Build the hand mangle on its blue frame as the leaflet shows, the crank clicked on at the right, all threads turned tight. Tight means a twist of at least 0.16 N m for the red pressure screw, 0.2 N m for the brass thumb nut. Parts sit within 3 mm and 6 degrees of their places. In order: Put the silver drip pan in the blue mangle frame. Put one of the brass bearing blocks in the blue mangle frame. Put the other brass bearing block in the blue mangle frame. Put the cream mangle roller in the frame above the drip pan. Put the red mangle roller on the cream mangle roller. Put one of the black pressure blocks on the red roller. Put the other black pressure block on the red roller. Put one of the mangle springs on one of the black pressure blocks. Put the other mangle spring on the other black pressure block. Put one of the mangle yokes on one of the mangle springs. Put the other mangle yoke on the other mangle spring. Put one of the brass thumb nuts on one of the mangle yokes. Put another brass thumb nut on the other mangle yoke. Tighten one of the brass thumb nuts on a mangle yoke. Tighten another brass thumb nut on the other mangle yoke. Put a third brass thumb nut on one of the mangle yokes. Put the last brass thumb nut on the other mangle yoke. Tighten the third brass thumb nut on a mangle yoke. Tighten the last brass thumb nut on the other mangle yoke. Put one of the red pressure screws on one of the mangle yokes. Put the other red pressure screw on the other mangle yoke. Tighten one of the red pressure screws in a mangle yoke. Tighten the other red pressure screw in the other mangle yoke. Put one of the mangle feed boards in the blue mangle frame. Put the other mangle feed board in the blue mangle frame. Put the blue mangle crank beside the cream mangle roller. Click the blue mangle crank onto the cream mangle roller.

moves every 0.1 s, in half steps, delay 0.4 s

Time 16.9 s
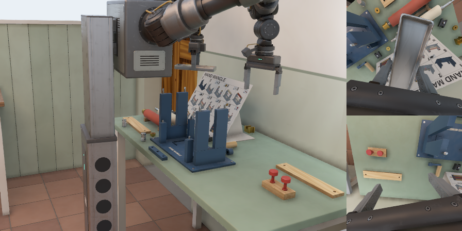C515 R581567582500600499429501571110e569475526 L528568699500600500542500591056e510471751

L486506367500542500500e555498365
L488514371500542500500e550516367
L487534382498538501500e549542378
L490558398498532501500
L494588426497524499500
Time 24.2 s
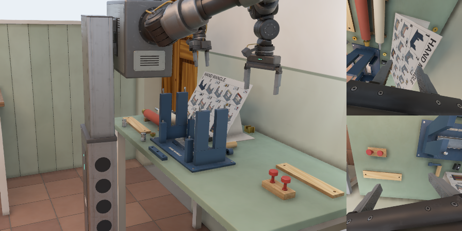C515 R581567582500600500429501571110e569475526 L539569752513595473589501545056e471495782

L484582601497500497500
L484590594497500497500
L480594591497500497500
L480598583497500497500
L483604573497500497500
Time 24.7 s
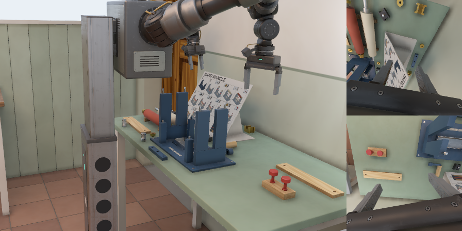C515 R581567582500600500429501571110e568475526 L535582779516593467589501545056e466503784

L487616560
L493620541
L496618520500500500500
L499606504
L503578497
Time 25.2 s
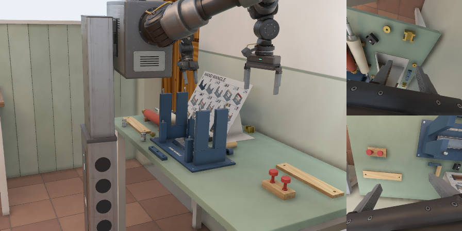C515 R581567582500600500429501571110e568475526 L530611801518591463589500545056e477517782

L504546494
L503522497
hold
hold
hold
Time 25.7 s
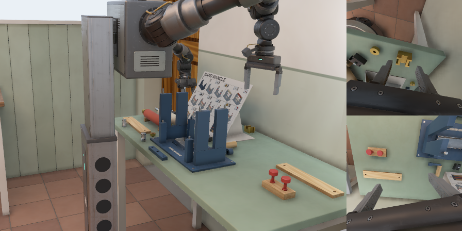C515 R581567582500600500429501571110e568475526 L529632803518591463589501545056e487536776

hold
L499510498500498500500
L497522497
L497538497
L497546499
L502540499
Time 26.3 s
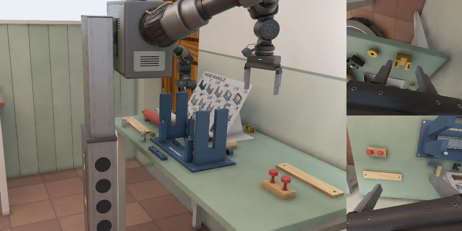C515 R581567582500600500429501571110e568475526 L529633803518591463589500545056e487537775

L500526500502500499474
L500512500
hold
hold
hold
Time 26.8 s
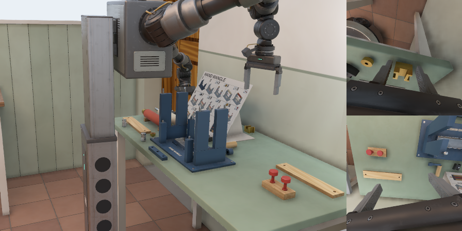C515 R581567582500600500429501571110e568475526 L529642802518591464589500545056e490547770

hold
hold
L500500500
L500502500
hold
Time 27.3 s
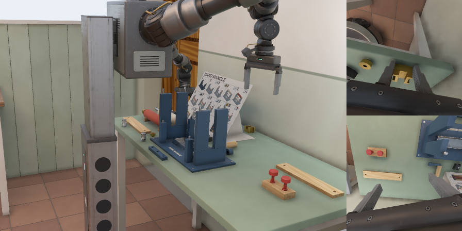C515 R581567582500600500429501571110e568475526 L529643802519591464589500546042e490547770

hold
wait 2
L500492500500498500500
L500480500
L500462500
L499454498
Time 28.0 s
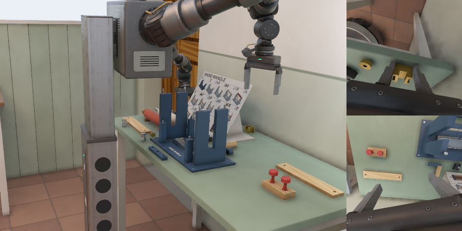C515 R581567581500600500429501571110e568475526 L529643802519591464589500546042e490547770

L499458498
L499472498
hold
L500496500
hold
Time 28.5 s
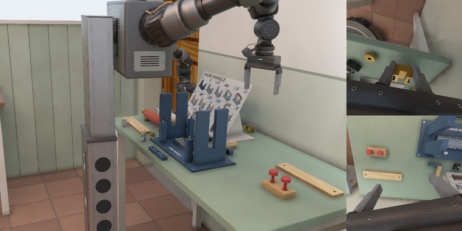C515 R581567582500600500429501571110e568475526 L529634802519592465589500546042e486538775

hold
B500500501
B498500508
B495500522
L496498501 B491500538
R495498504 L492498503 B488499552
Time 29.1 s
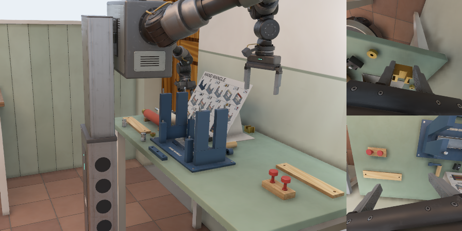C515 R581567582500600500429501571110e568475526 L529633803519592464589500546042e486537776

R495496504 B486499562
R497496503 L494498502 B484499568
L497498499 B483499572
B483499573
B484499568
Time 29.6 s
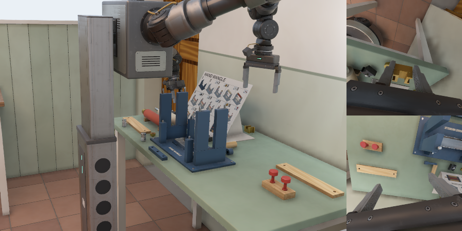C515 R581567599500600500420500560110e577475542 L497633810524592468581500559042e458537777

B485499561
L502498499 B488499550
R501502497 B492500537
B495500521
L508498499
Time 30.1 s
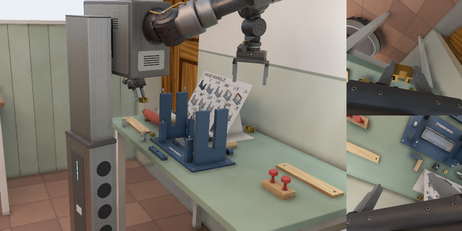C515 R575567628501600500407501537110e586475572 L440633810532591475563500578042e411537769

R505502496
hold
hold
hold
L507498485500502500500
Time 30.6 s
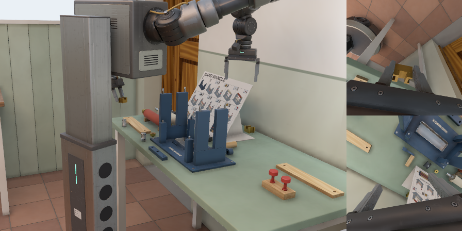C515 R573567636501600500405501530110e588475581 L425633808533591477557500582042e399537765

L519494464500504500500
L537486435499506498500
L548478412499508498500
L557468396499512498500
L561462388497512499500
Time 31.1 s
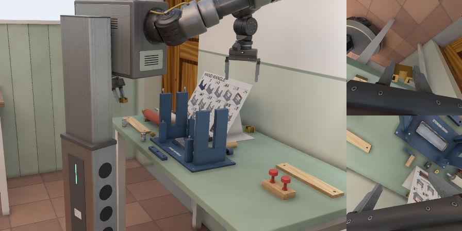C515 R573567636501600500405501530110e588475581 L426634806533592477558500581042e395535765

L565456387497512499500e469476496
L564452389497512499500e483476499
L562448390498512501500
L559444389498512501500
L560442391497512499500
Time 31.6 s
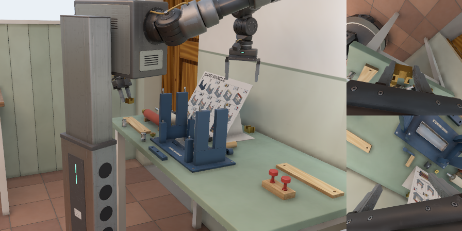C515 R573567636501600500405501530110e588475581 L442626778530592474566500575042e380528763

L560442391497512499500
L561440393497512499500e547484514
L561440393498512501500
L561442393498510501500
L561442393498510501500
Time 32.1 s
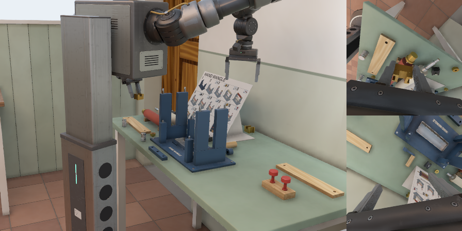C515 R573567636501600500405501530110e588476581 L458611750528592471573500568042e382524764

L559440393499512498500
L559442393499512498500e603470505
L559444393498512501500
L560446391498512501500
L560450391498512501500
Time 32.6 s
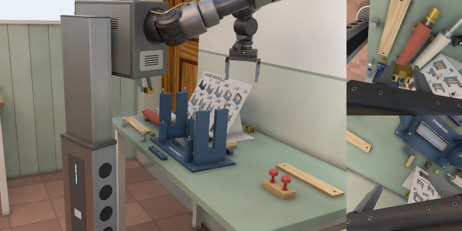C515 R573567636501600500405501530110e588476581 L473596722524592468580500560042e401520767

L562456390497512499500
L563462388499512498500
L560472391500512500500e630472443
L551486407500510500500e607480442
L540502425497508499500
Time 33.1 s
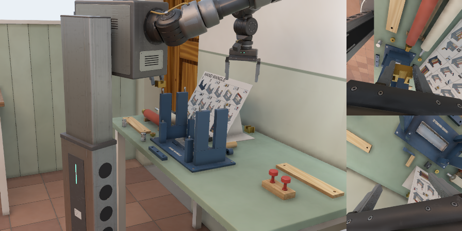C515 R573567636501600500405501530110e588476581 L488584696521592466585500552042e435512763

L526514453497504499500
L513520476
L502514493
hold
hold
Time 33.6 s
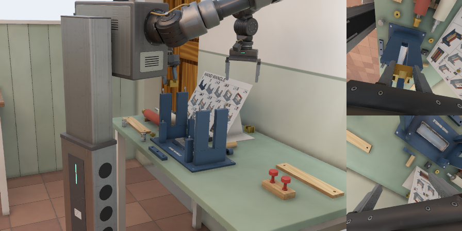C515 R573567635500600500405500530110e587476580 L502581671518592464590500545042e461510750

hold
L497508499
L496516499500502500500
L496520499
L498518501
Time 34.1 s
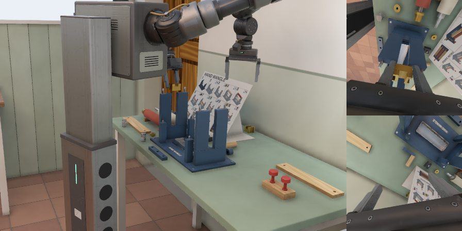C515 R573567636500600500405501530110e587476580 L502583670518591464589500545042e462512749

L500516500
L500512500
hold
hold
hold
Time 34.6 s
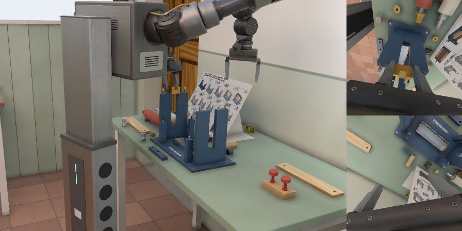C515 R573567636500600500405501530110e587476580 L501588670517591464590500544042e462516749

hold
L499516498
L499534498
L498554501
L500568500499500498500
L500574500
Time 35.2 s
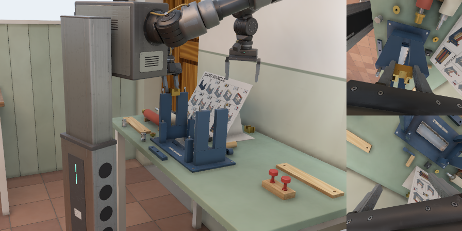C515 R573567636500600500405501530110e587476580 L502589670518592464590500544042e462518749

L500574500
L498574501e489554491
L498572501
L500568500
L498562501
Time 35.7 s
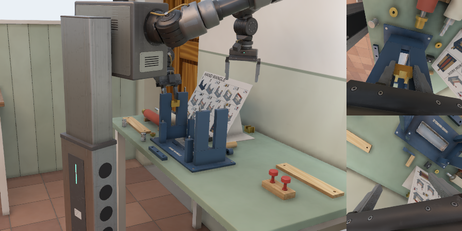C515 R573567636501600500405501530110e587476580 L502608670518591464590500544042e461533748

L498542501
L498522501
L500508500
hold
hold
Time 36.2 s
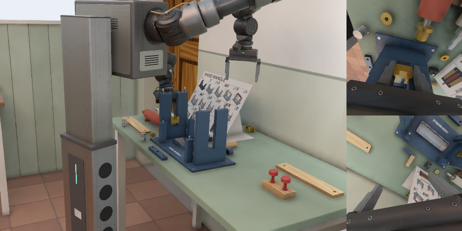C515 R573567636500600500405501530110e588476581 L501624670518591464590500544042e457546746

hold
L500504500501500502512
hold
hold
L500502500
hold
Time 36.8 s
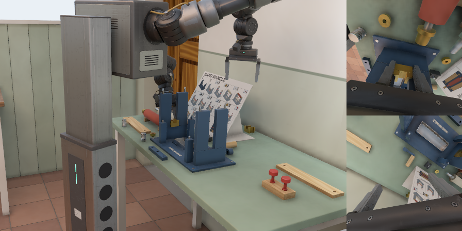C515 R573567636501600500405501530110e588476581 L501625670518591463590500544042e457546745

hold
hold
L498498501
hold
hold
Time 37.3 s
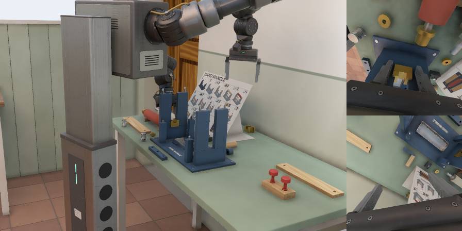C515 R573567636500600500405501530110e588476581 L501626670518592464590500544054e457546745

hold
R504502501500488500500 L495486510
R511504502500472500500 L490470520502500499500
R520508504500448500500 L483444531503498501500
R527512505499426498500 L476422540503496503500e484428535
R532516508497412499500 L466406556508494504500e476406542
R535518509497406499460 L458400567510492505500e464396544
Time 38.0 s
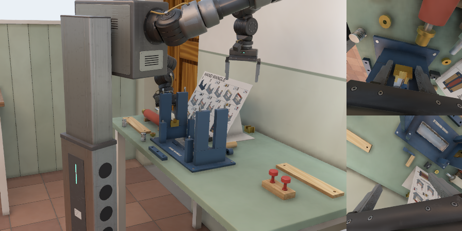C515 R574567636500600500403500525110e588476581 L501623671518592464590500544054e456544747

R537520509497404497460 L451400578511490507500e451392542
R537520509496404493460e500500523 L447404581511490507500e439396538
R537522510495402491460e501504523 L446406584511490507500e426396532
R536524513495404491500e508522518 L446408584511490509500
R538528512496406489500 L445410586511490509500
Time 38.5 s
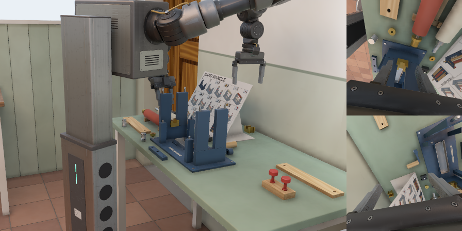C515 R582571638501600499411500454100e589479583 L492601685517594470587499549054e448520757

R539530514497406486500 L444414589511490509500
R538532519498404482500e511534496 L438428597512488511500e396420506
R535532522502406480500e515552482 L431448606513486513500e399418494
R536536526507406478500e516558465 L429470613513486513500e402438491
R536540530511406477500e515566451 L427488614513486513500e411458488
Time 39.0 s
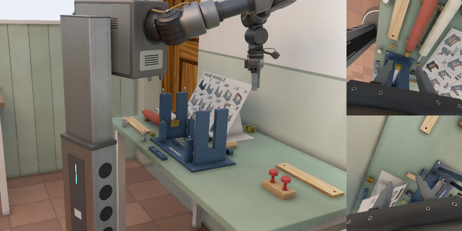C515 R593579641512599499488501401053e591483587 L477575710513598483582499558054e425495764

R533544535518408477500e511570439 L431498606513486513500e427474489
R531548540522408478500 L437500595513488513500e446478489
R527552548529410480500 L456500568510492509500e467482490
R521558556534412482500 L474500541506494506500
R517568568542414488500 L487500519
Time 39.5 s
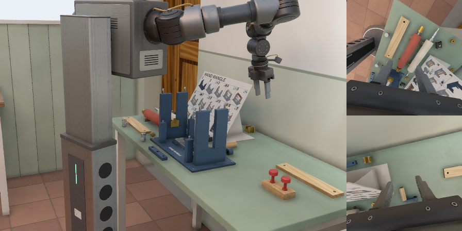C515 R602589649522595521567501426053e594498579 L458567738505600495574500567054e400481762

R510576579546418493500
R501582590545430495500
R491584596540446499500
R483578592528466503500
R479566581518482504500
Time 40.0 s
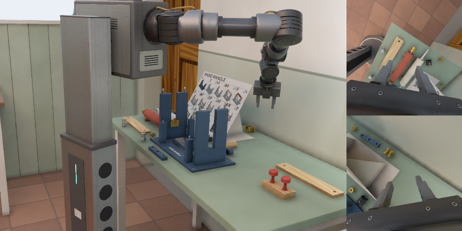C515 R607607664501580559600501496053e595517571 L452567748500600500571500571054e395480761

R481546557511492502500
R488528534
R496510514
hold
hold
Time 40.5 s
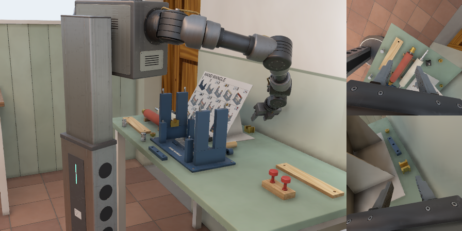C515 R603626686480565573597500526053e592538592 L452568749500600500571500571054e395479761

L501500502
R498500501
L500500500
hold
R500504506
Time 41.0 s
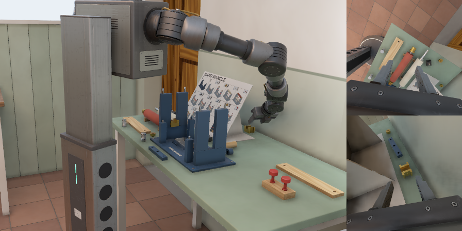C515 R603627688481565574597500525053e591539593 L452567749500600500571500571054e395479761

R499512515
R494524532502502499500
R492540549
R486550558
R486550558500500500500
R489540548
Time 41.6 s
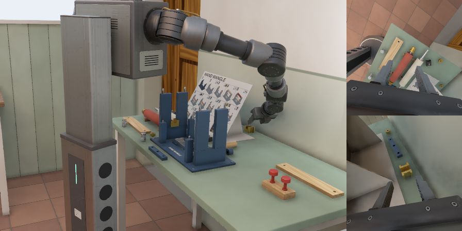C515 R602630691481564574597500525053e590542597 L452567748500600500571500571054e395479761

R491526530
R496514514500500500467
R499506504
R501502502
hold
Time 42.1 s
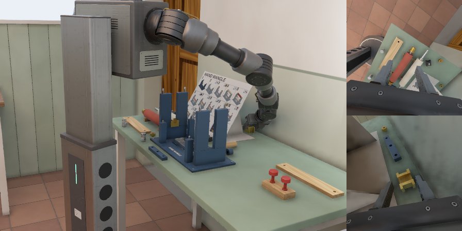C515 R599641704481564574597500525053e582554612 L452568749500600500571500571054e395479761

hold
hold
hold
hold
hold
R499502503
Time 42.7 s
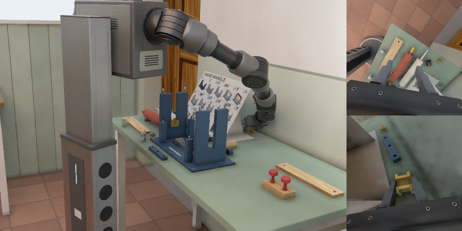C515 R599641705481564574597500525033e581555613 L452567749500600500571500571054e395479761

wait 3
R501492491
R506480475500502500500
R514466449502504499500
R518460422502506499500
R516464397500510500500e537452399
R512472386501512502500e528456391
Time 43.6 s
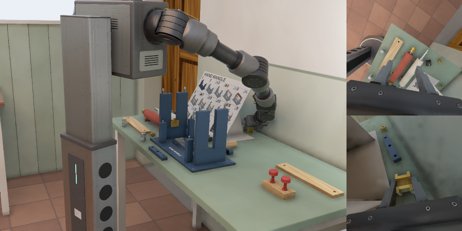C515 R599641704481564574597500525033e583553610 L452568749500600500571500571054e395480761

R502484381501514502500
R490492383503516501500
R480498384503516501500
R474506386501514502500
R470516400500512500500
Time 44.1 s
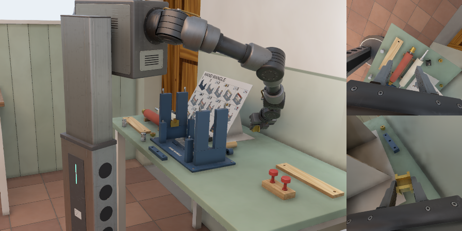C515 R603633680487564576599500516033e591542583 L452568748500600500571500571054e395480761

R473524422500510500500
R481524451
R489520474
R495510491
hold
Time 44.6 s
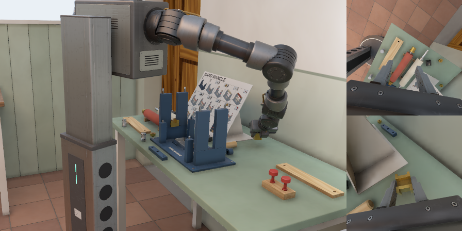C515 R596636649498564577600500502033e588540559 L452567748500600500571500571054e395479761

hold
R499502498
R499508498
R499512498501500497500
R500510500
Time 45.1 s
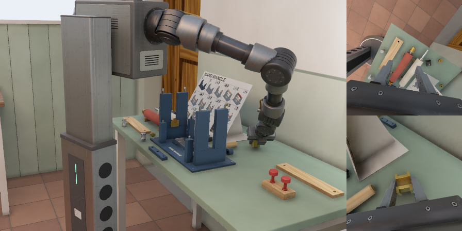C515 R595638646498564577600500502033e587541558 L452567749500600500571500571054e395479761

R500508500
R500506500
hold
hold
R500502500498500501514
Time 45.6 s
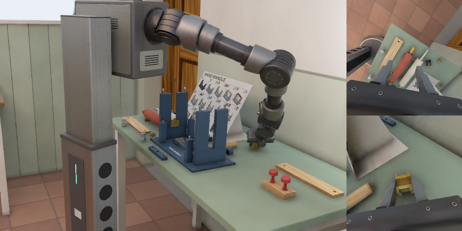C515 R595641646499564577600499502033e587543559 L452567749500600500571500571054e395479761

hold
R499500498
hold
hold
hold
R500498500
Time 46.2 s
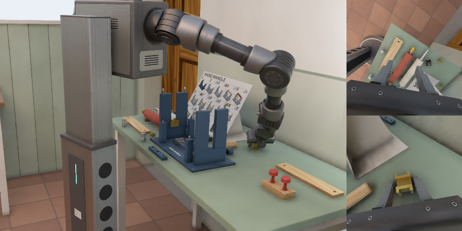C515 R595642646499564577600500502047e587543559 L452567749500600500571500571054e395479761

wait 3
R502484499496508499500e506482498
R506468498487516500509
R510448499474532505500
R512440498461548509500
R514452497450560515500
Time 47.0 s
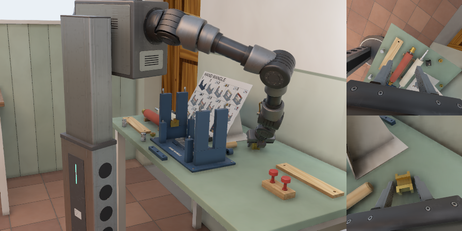C515 R595641645499565576600500501047e587542558 L452567749500600500571500571054e395479761

R515474495446566521500
R515492495448568526500
R514504493450570532500e521474635
R511510494452574540500
R506512494457574547500
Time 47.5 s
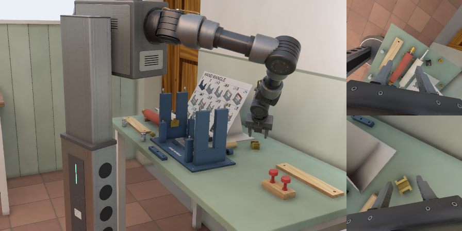C515 R598629644519588543590502456056e592529564 L452567748500600500571500571054e395479761

R499514496465572552500
R498514501472570554500
R498512505480564551500
R496508508488556546500
R496504508494538532500
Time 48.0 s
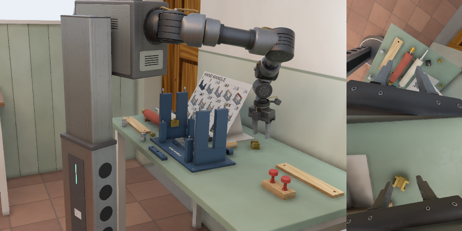C515 R601631643496600499544501410056e594527593 L452568749500600500571500571054e395479761

R499502504498522518500
R501500502501510508500
hold
R499500498500500500500
hold
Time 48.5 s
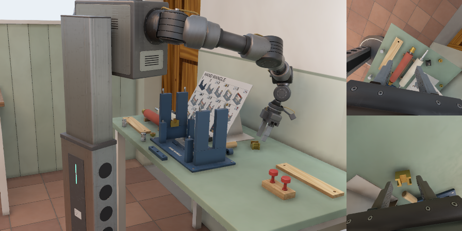C515 R600633645461592498504500400056e590535608 L452568749500600500571500571054e395479761

R500502500
R500510500
R497522499
R497536499
R500544500
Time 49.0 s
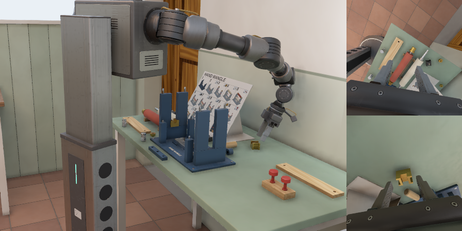C515 R600633645459591500501500400056e590536608 L452567749500600500571500571054e395479761

R500538500
R500526500500500500473
R500512500
R500506500
hold
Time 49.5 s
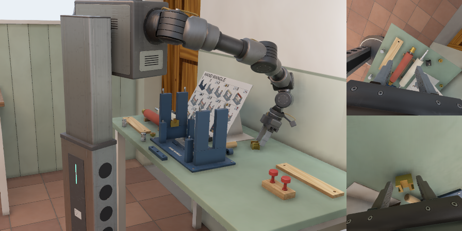C515 R600641645459591500501500400056e586542613 L452568749500600500571500571054e395479761

hold
hold
hold
hold
R497488499499502498500
